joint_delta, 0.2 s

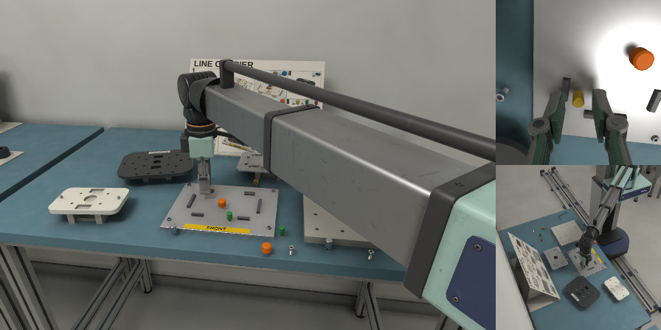R joints 51 90 197 182 0 -90 118, 575 -655 888, 0 0 -100, -18 98 0, 27. Torso joints 630. Base. Camera 385 -22 1279, 12 -88 -46, -99 -14 0

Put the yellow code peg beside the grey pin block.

R500497500500500503500500 B500500500
